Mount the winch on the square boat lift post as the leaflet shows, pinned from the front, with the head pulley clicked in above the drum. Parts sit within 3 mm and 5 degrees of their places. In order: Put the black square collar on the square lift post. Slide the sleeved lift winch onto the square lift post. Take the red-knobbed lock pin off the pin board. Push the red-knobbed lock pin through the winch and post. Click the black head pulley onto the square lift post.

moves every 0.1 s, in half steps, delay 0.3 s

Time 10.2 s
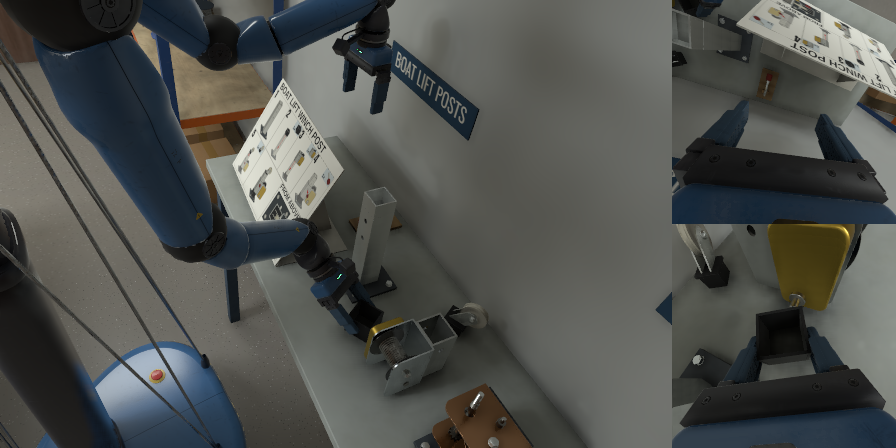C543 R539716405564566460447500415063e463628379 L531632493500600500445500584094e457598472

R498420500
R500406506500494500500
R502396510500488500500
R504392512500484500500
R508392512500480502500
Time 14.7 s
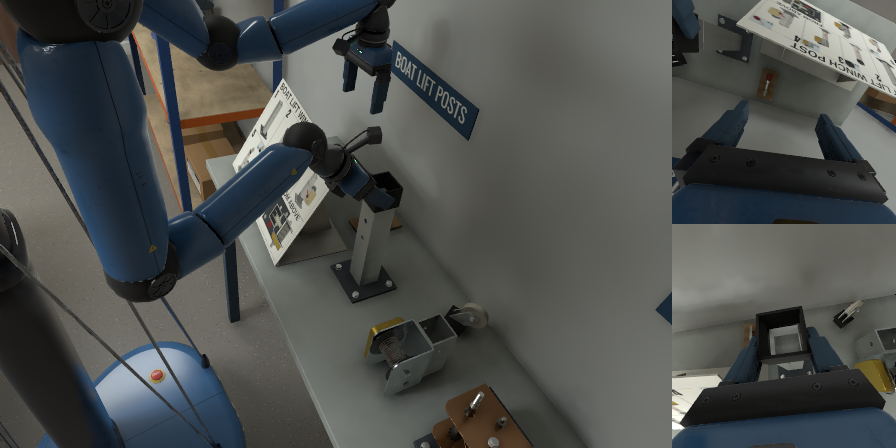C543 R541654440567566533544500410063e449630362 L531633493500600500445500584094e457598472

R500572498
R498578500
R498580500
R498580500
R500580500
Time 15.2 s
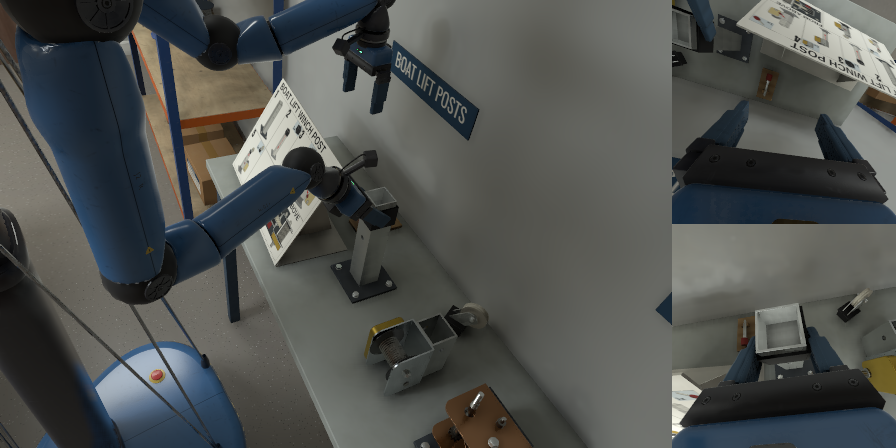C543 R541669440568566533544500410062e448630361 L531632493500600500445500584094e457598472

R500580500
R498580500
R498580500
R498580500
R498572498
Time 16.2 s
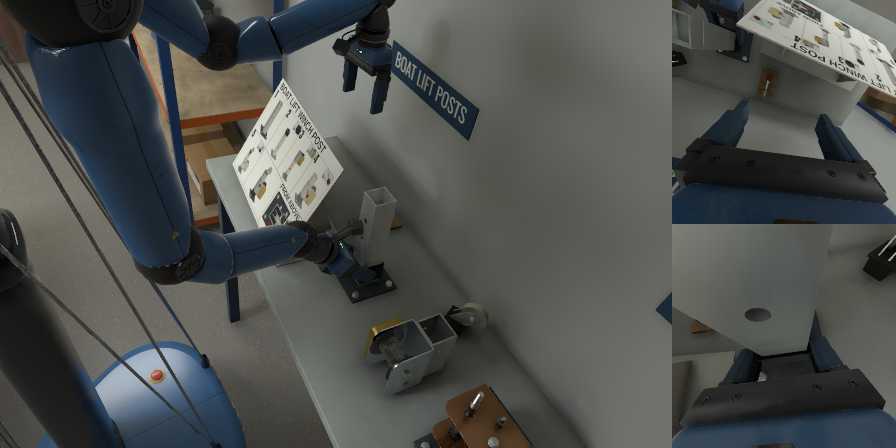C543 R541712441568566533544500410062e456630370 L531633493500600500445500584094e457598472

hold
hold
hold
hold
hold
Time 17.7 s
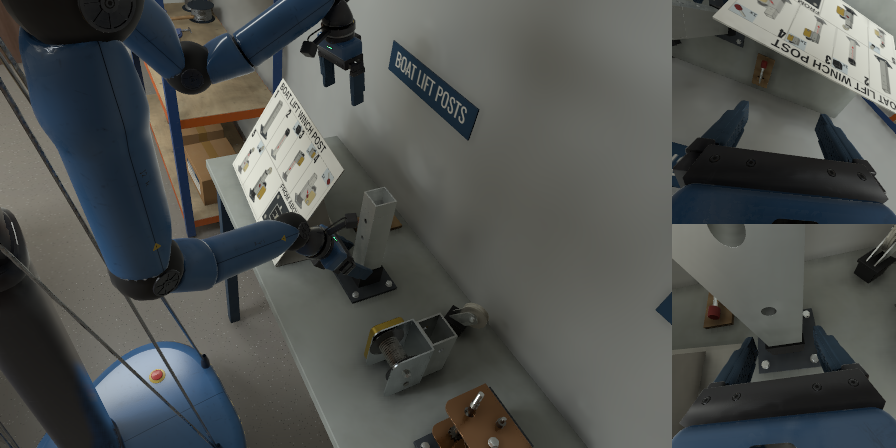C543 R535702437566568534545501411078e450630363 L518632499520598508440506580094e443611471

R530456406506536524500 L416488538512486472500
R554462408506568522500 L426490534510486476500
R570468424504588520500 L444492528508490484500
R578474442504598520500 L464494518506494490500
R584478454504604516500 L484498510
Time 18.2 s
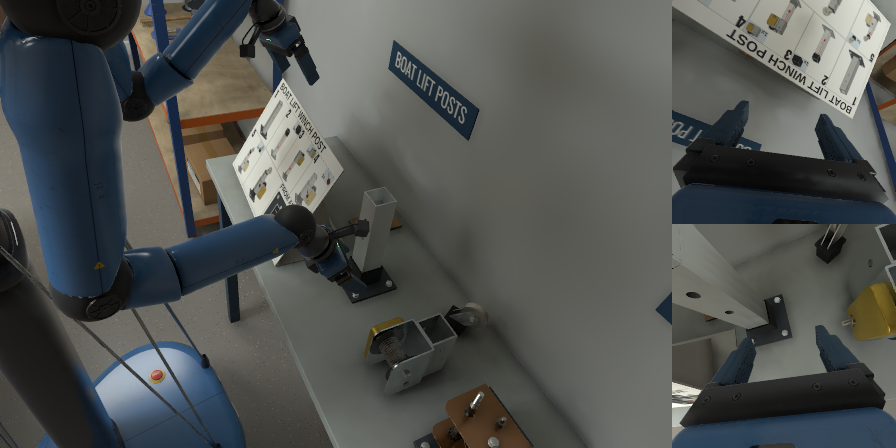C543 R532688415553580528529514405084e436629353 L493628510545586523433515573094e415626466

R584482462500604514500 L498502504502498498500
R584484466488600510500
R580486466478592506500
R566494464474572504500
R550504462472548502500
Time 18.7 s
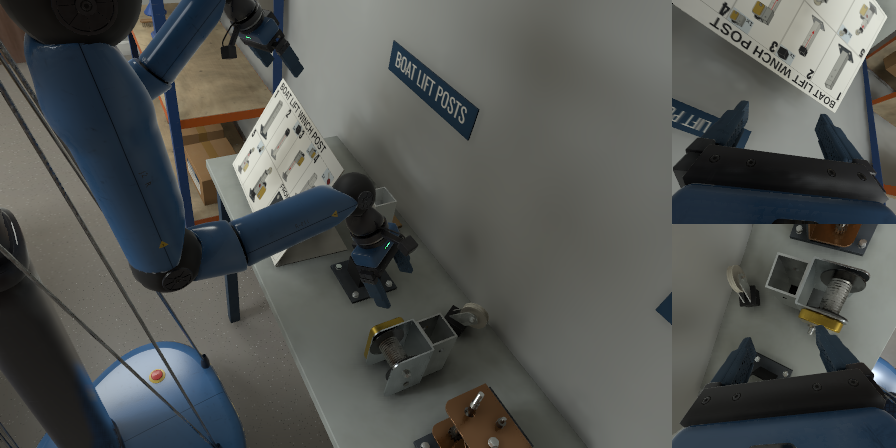C543 R553682401544588482440514421084e456630367 L486627513550582529431517571094e405629462

R528512468482524500500
R512516480
R502512488
R500502496500500500500
hold
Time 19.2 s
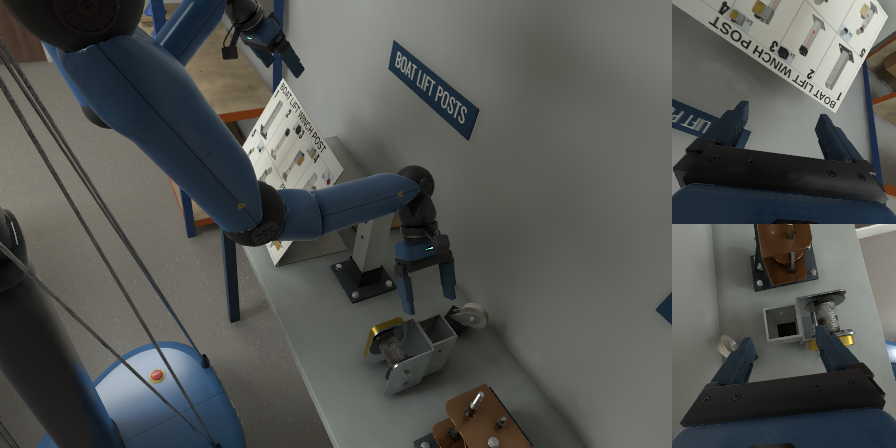C543 R567683393525582448410500457084e484621383 L487627514550582529431517571094e405629462

hold
hold
hold
R506518488
R514538476
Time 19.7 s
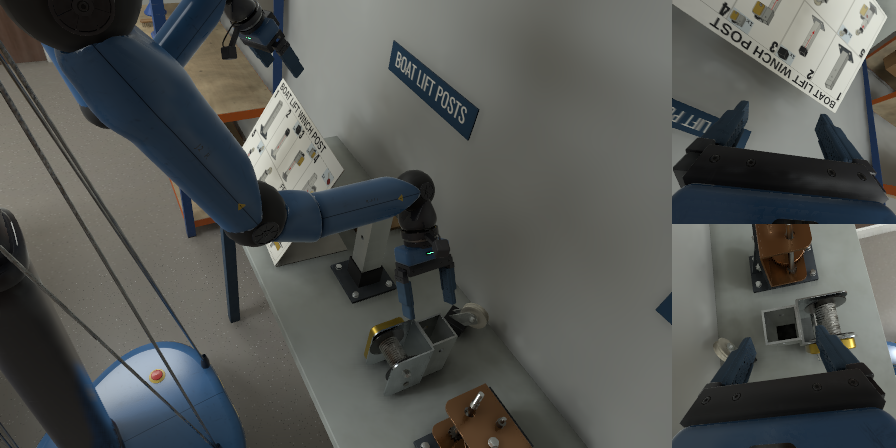C543 R567684392525582448410500457084e484621383 L486627513550582529431517571094e405629462

R518550470
R518552468
R514544472
R510530482
R504514492
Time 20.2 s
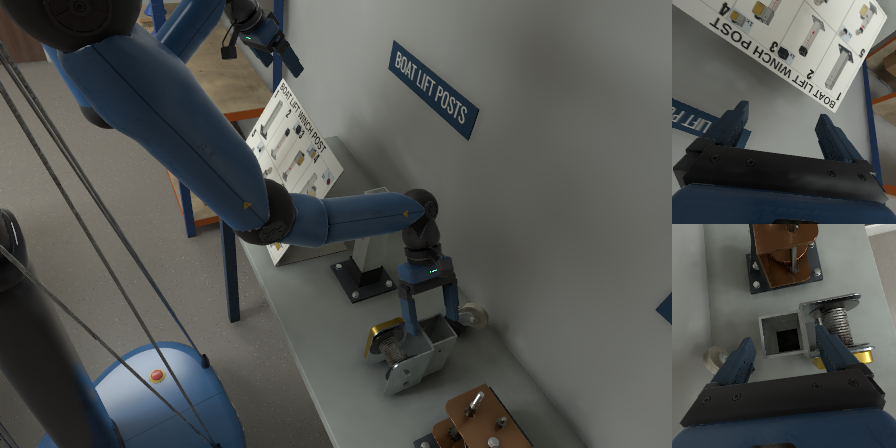C543 R570693387524582448410500457084e487620383 L486627513550582529431517571094e405629462

R500502498
hold
R498500500500500500460
R500500500500500500460
R502500498500500500460
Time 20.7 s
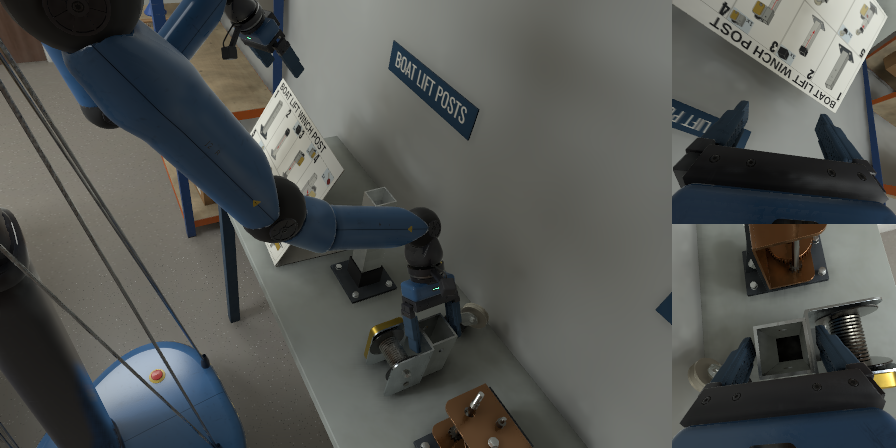C543 R572699383525582448410500457084e491618382 L486627513550582529431517571094e405629462

R502500498500500500460
R502500500500500500490
R502500500500500500490
R502500500500500500490
hold
hold
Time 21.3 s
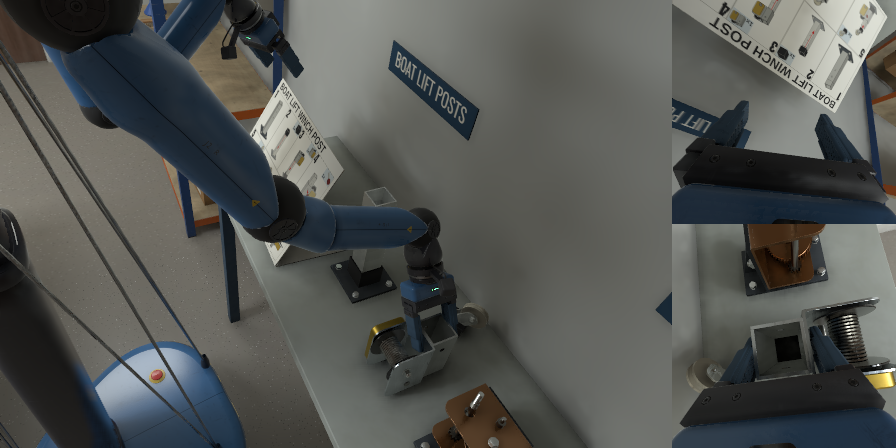C543 R572699383524582448410500457070e491618382 L486627513550582529431517571094e405629462

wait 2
R502482500
R502462500
R502438500
R498422504
R492412516
R494406530498498504500
R494402548498498502500
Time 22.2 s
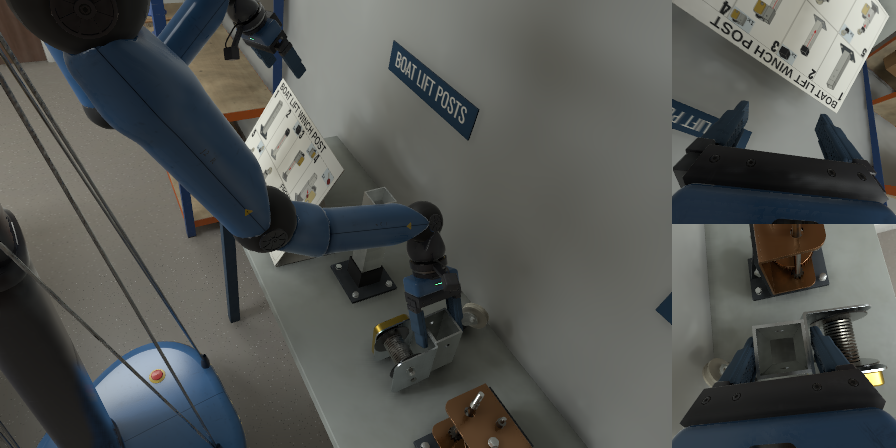C543 R573692383526582449410503457071e487621380 L488627513550582529431517571094e405629462

R496408560498498502500
R498418564498496502500
R496424564498496504500
R494426562498496504500
R494430560500496504500
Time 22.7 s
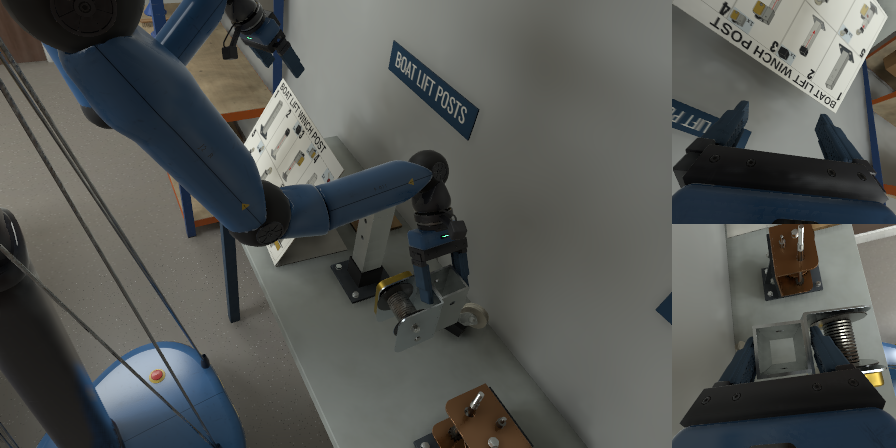C543 R571671393527582449410502456071e486621383 L487627513550582529431517571094e405629462

R494442548500496504500
R494456532
R494472516498498504500
hold
hold
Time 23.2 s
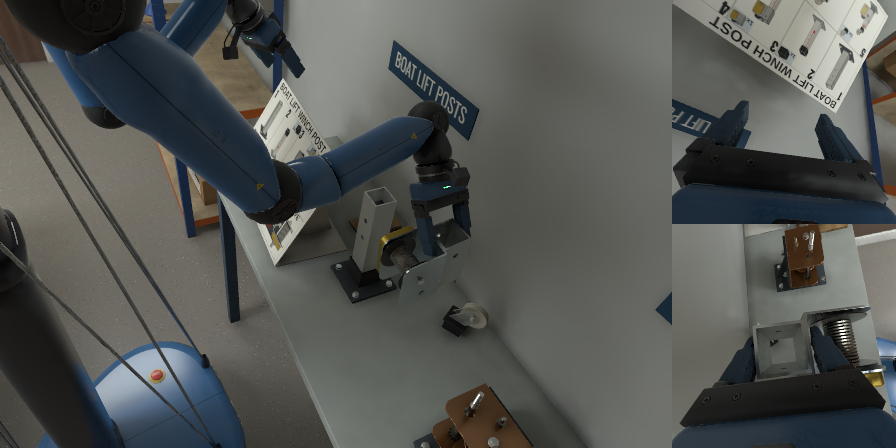C543 R571656408529582450412502453071e489617391 L487627514550582529431517571094e405629462

R494488500498500508500
hold
R494486502498500508500
hold
hold
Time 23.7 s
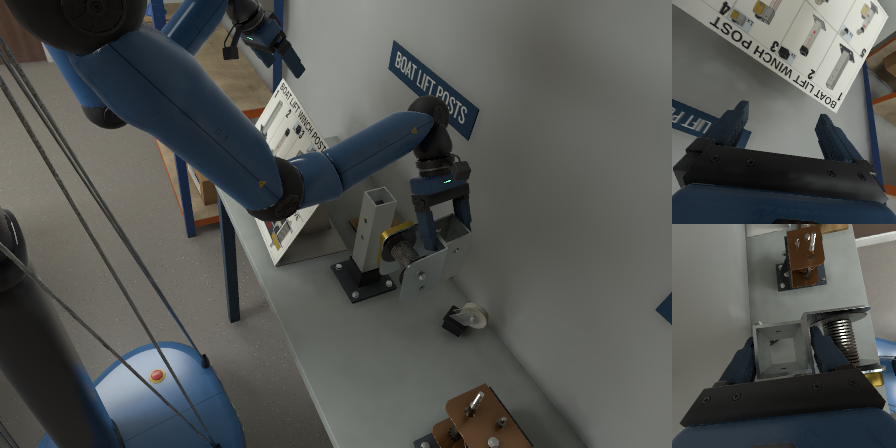C543 R571655409528582450412501452071e489616392 L487627513550582529431517571094e405629462

hold
R492488502498500506500
B501500498
B506500492
B512500484
B518500475
B523500468
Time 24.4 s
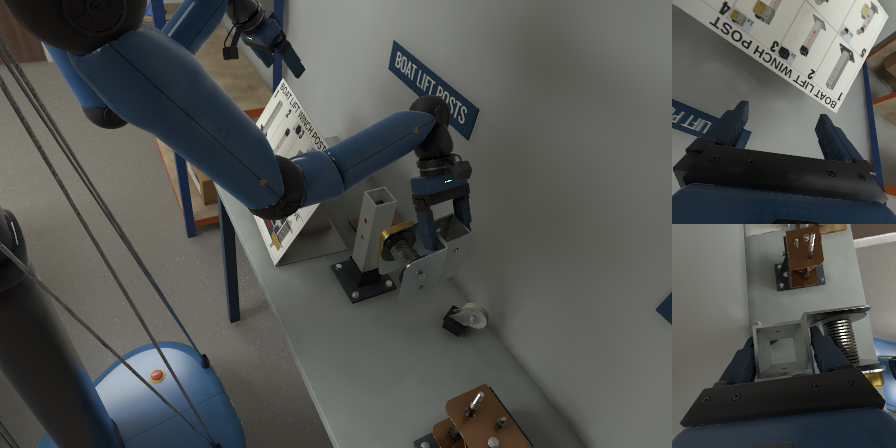C543 R571655409528582449412500453071e490616392 L487627513550582529431517571094e405629462

B527500463
B529500460
B531500458
R492486501499500506500 L494496499500500500500 B531500457
B529500458
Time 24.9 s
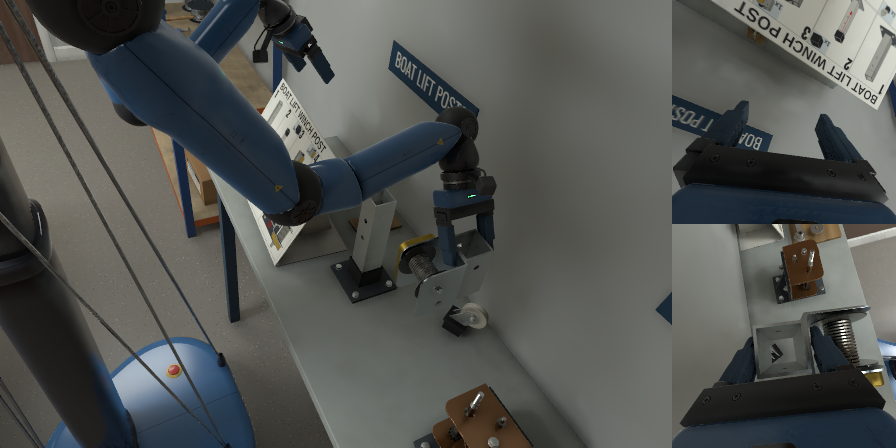C543 R580655397522582447408500462071e498616389 L508627510553582523439517577094e420629467

B526500462
R492486502 B523500468
B518500475
B512501483
B506501491
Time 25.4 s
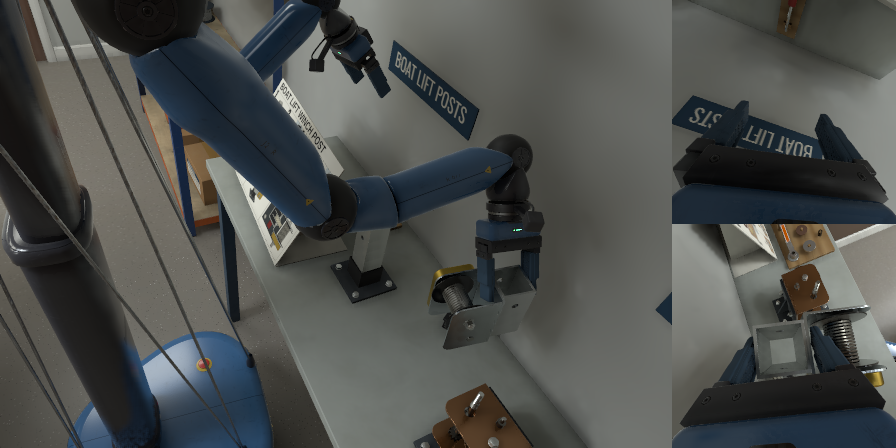C543 R593655378513582444403500477071e510615382 L539628500555582515452517586094e446629472

hold
hold
hold
hold
hold
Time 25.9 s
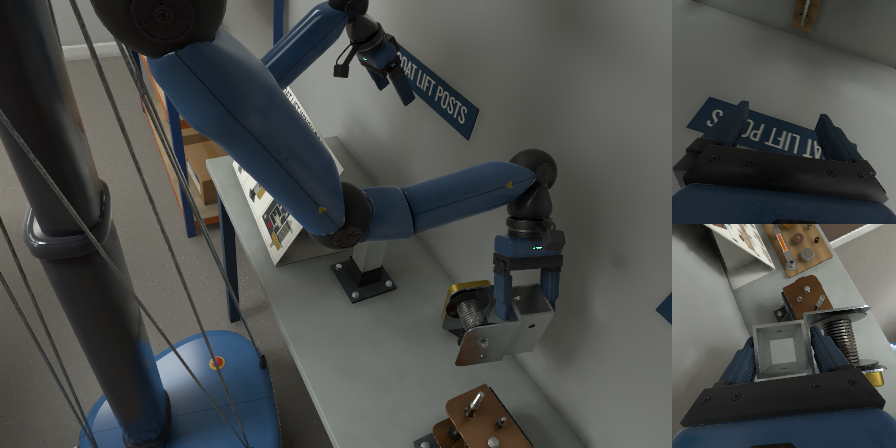C543 R596656370510582443402500482071e514615380 L550628496556582512457517589094e455629473

hold
hold
hold
L492496501
hold
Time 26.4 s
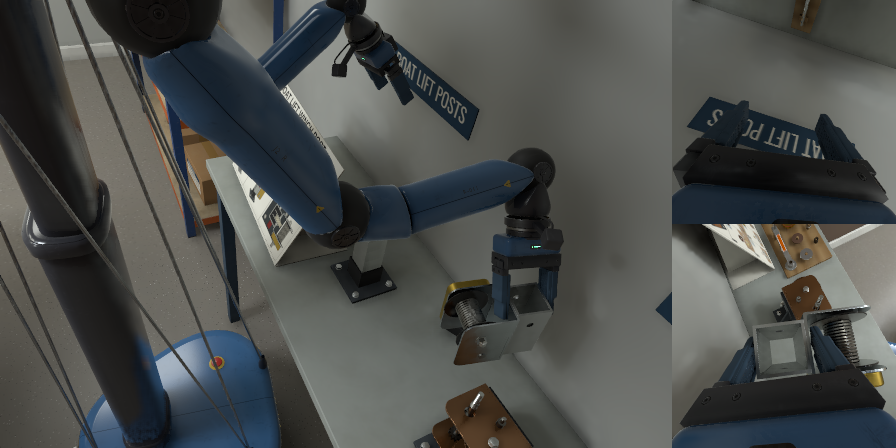C543 R596655370510582443402500482071e513615380 L549627496556582512457517589094e455629473

R490480514500492506500
R482470529502478506500
R471460547502464506500
R461452561502452506500 L494498502
R455446567502448506500
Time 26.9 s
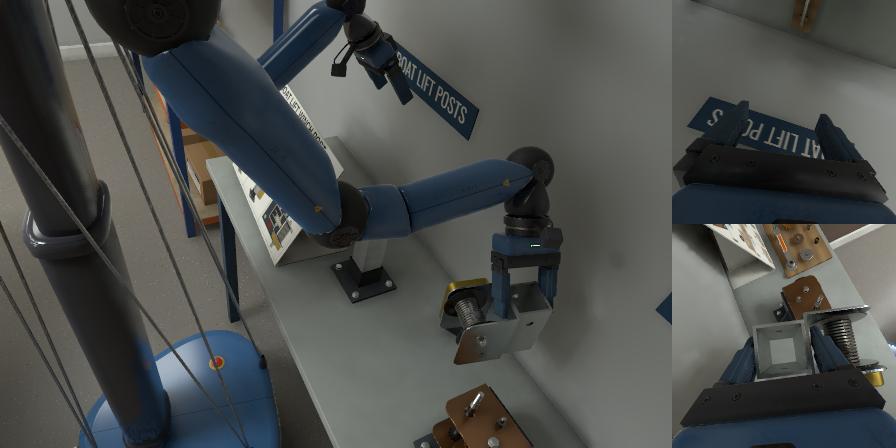C543 R595655371511582443402500480071e513616380 L549627496556582512457517589094e455629473

R455444569500446506500
R455446569499446504500
R455450569499446504500
R455450569499446504500
R456450571499446504500
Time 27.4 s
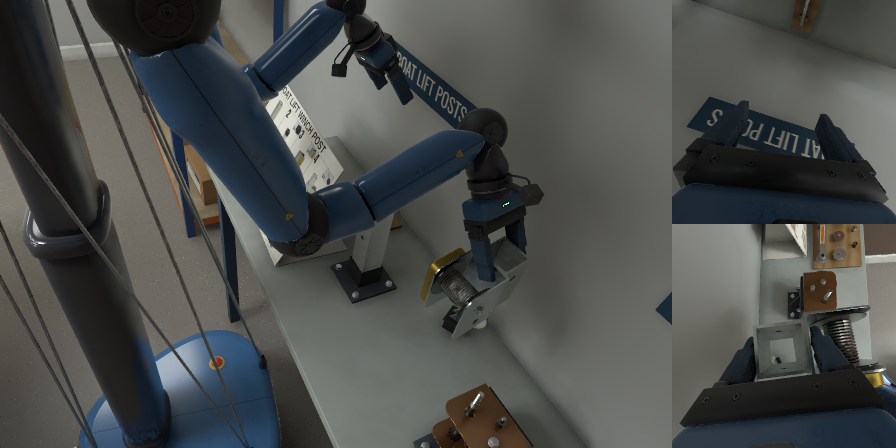C543 R587644387534583456421499439071e499623380 L549627496556582512457517589094e455629473

R452450573497444503500
R448450572496444501500
R446452573497446503500
R444452573497446503500
R442454574496444501500
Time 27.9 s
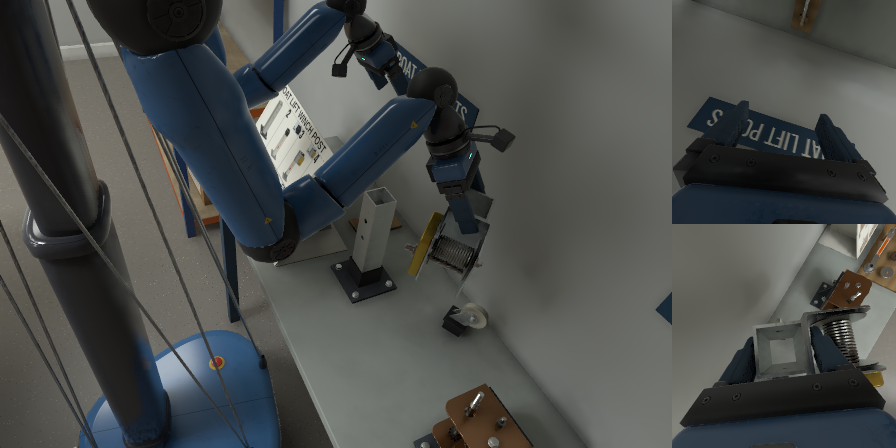C543 R575633407551584480464500407071e489626380 L549627496556582512457517589094e455629473

R440458572496444499500
R435462570496448499500
R430466569493452498500
R429482559491462499500
R433500545489478499500
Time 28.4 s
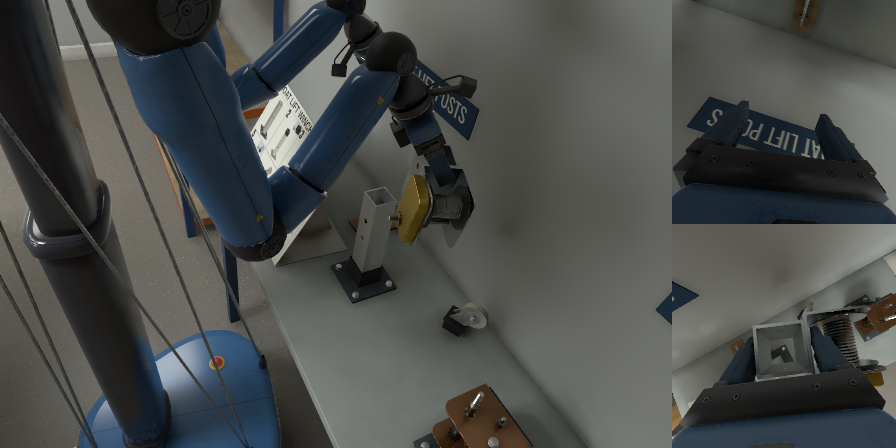C543 R561624427554584509517500401071e484627381 L549627496556582512457517589094e455629473

R452514526489492499500
R477518507
R493516498
R498510494
R499500496
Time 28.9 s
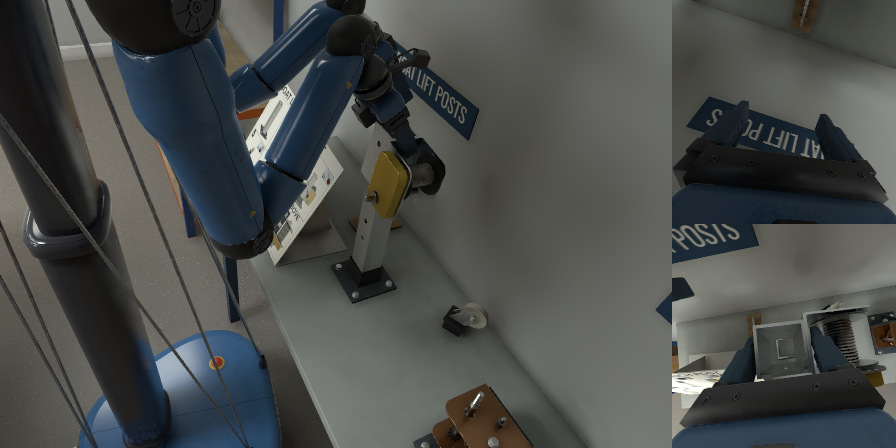C543 R544624442549584521544497410071e479628382 L549627496556582512457517589094e455629473

R495492497
hold
R493488498491500497500
R495488497490500495500
hold
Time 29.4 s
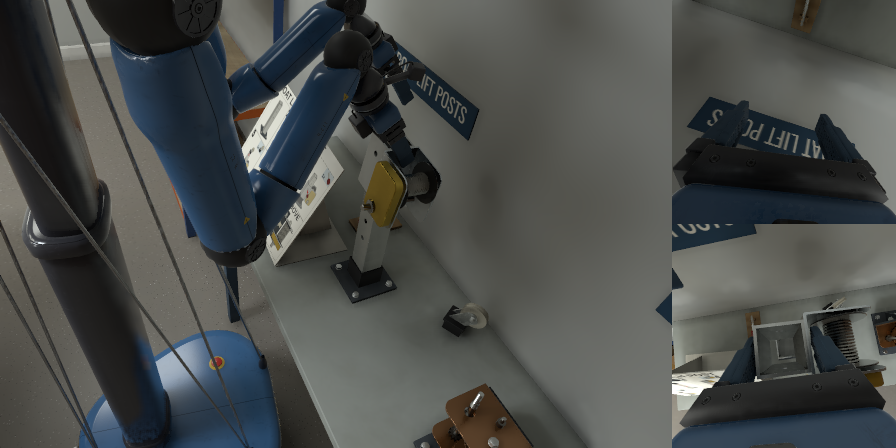C543 R544628441549584522544497410071e477629379 L549627496556582512457517589094e455629473

R496490495492500496500
hold
R495490497491500497500
R493488498
hold
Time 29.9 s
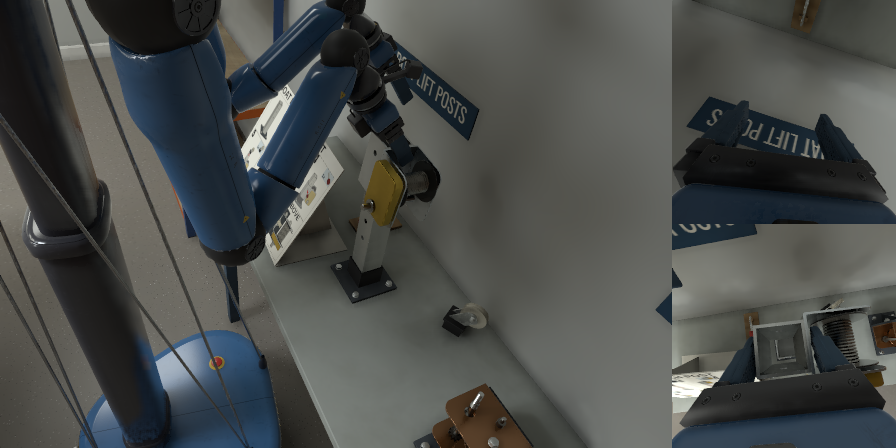C543 R544628442551584520544495410071e477629379 L549627496556582512457517589094e455629473

hold
hold
hold
hold
hold
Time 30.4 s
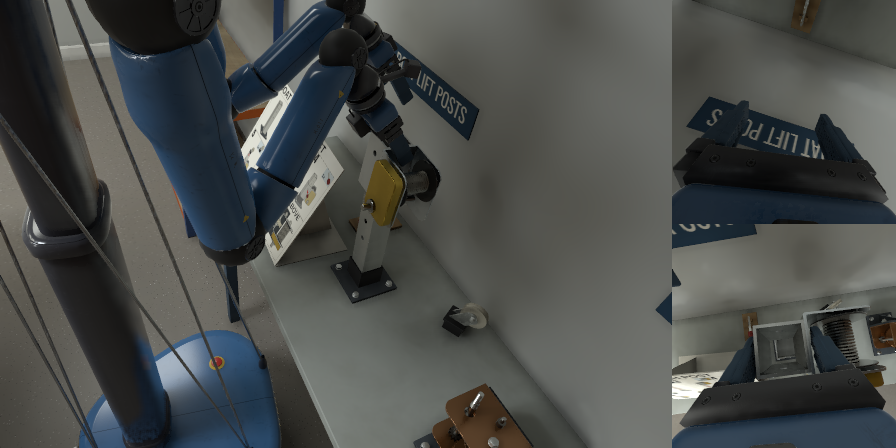C543 R544628442552584519543493410071e477629379 L549627496556582512457517589094e455629473

R494488496
hold
R492488496
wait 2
R497490497492498496500
R497494497492498494500
R496496495493498492500
R496498495492498490500
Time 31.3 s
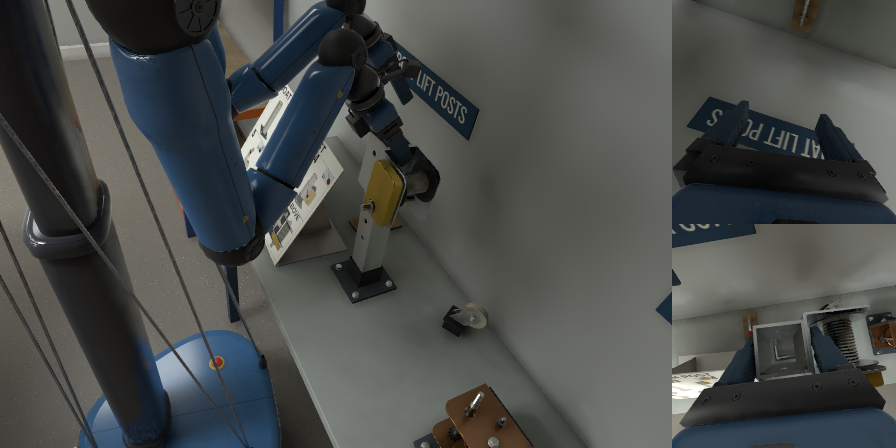C543 R544628441552584519543493410071e476629379 L549627496556582512457517589094e455629473

R498498494492498490500
R496498495491498492500
R495500497
R495500497
R495500497
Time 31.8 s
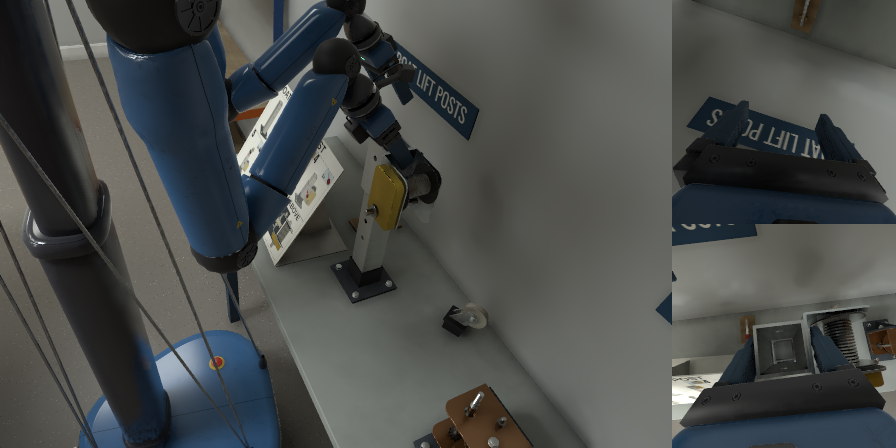C543 R544630441556580519545490411071e474629376 L549627496556582512457517589094e455629473

R495500497
R495500497
R494500496
R494500496
R495500497
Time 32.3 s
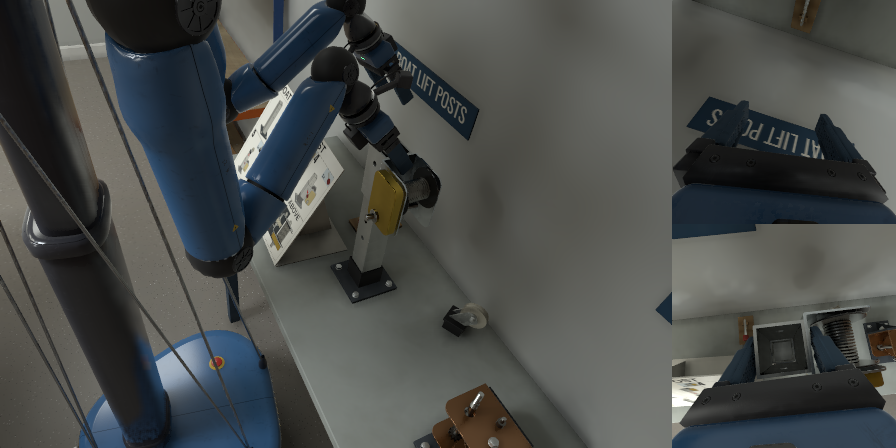C543 R545633441557580519545489411071e472630374 L549627496556582512457517589094e455629473

R495496497
hold
hold
R495506497
R495526497
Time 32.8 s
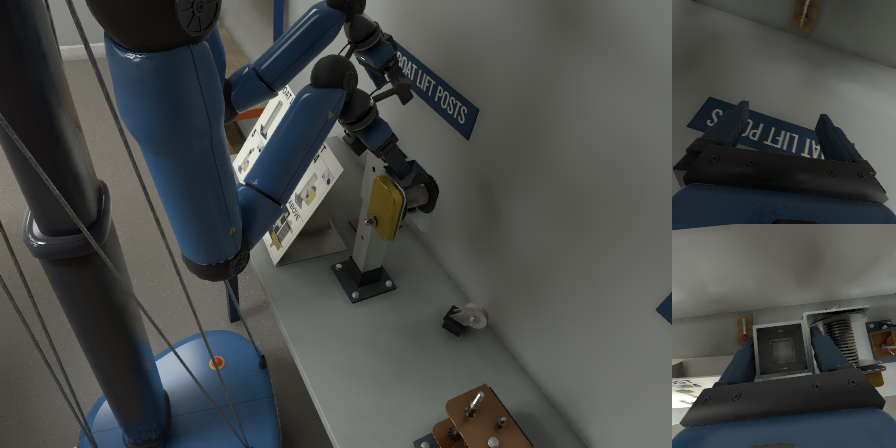C543 R545636441557580519545489411071e472630373 L549627496556582512457517589094e455629473

R494546496494500496500
R494556496494500494500
R494562496495500491500
R495564497498498486500
R495566497499498485500
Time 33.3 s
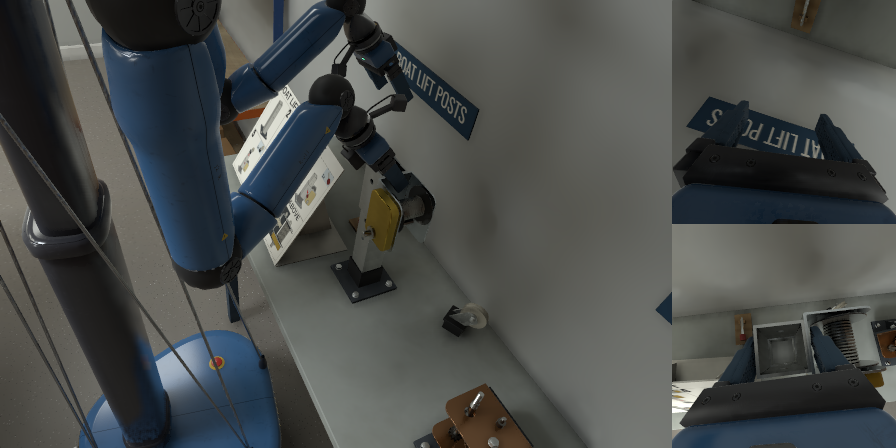C543 R545646441558579520545489411071e469630369 L549627496556582512457517589094e455629473

R495566497499500485500
R496566495496500489500
R494566496498500492500
R494560496
R494550494
